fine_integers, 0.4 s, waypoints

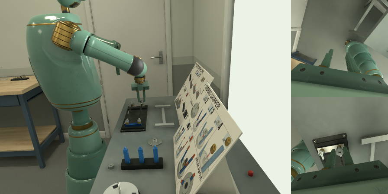R 386 23 62, 0 0 -100, 96 -27 0, 24. L 301 422 172, 0 0 -100, 0 -100 0, 40. Base. Camera 126 -1168 508, 22 92 -33, 96 -26 -8
38600,2318,6212,25010,18943,34,2364,30066,42215,17235,-31401,35,-27,4021,0,0,0

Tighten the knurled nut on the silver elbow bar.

38593,2431,6103,15406,27348,39,3364,30072,42207,17231,-31397,39,-52,4021,-3,1,1
